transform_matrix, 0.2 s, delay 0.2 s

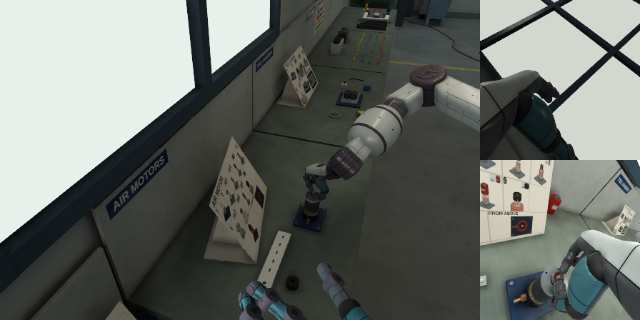R 655 -298 129, -1 -5 -100, 70 -71 3, 8, tips 25 37 134, 27 75 136, 8 56 80. L 570 454 601, 79 -59 17, -50 -77 -39, 119, tips 21 14 152, 30 -130 154, 6 -130 154. Base. Camera 525 738 1003, 32 -75 -58, -93 -37 -2
right matrix: 0.711 0.703 -0.013 0.655 0.701 -0.711 -0.052 -0.298 -0.046 0.028 -0.999 0.129; gripper: 0.008; thumb: 0.025 0.037 0.134; index: 0.027 0.075 0.136; middle: 0.008 0.056 0.080
left matrix: -0.365 -0.498 0.787 0.570 -0.221 -0.775 -0.593 0.454 0.904 -0.390 0.173 0.601; gripper: 0.119; thumb: 0.021 0.014 0.152; index: 0.030 -0.130 0.154; middle: 0.006 -0.130 0.154
base: 0.000 0.000 0.000

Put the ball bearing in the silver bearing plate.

right matrix: 0.711 0.703 -0.012 0.655 0.701 -0.711 -0.052 -0.297 -0.045 0.029 -0.999 0.121; gripper: 0.000; thumb: 0.025 0.041 0.132; index: 0.027 0.072 0.134
left matrix: -0.366 -0.498 0.787 0.570 -0.220 -0.775 -0.593 0.455 0.904 -0.390 0.174 0.601
